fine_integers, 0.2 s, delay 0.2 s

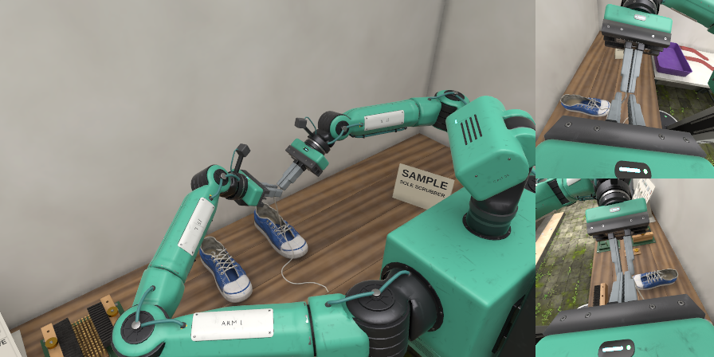R 536 100 384, 1 83 -56, 100 -1 1, 2. L 537 126 373, -2 -86 -51, -100 2 0, 13. Base. Camera -200 650 1073, 67 -46 -59, -58 -81 -3
53552,9984,38373,-16346,-16281,-8786,169,53741,12574,37292,15730,-16034,8990,1256,0,0,0

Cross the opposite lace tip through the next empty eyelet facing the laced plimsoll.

53567,10003,38365,-16349,-16280,-8780,0,53753,12605,37294,15726,-16017,8990,34,1,3,3
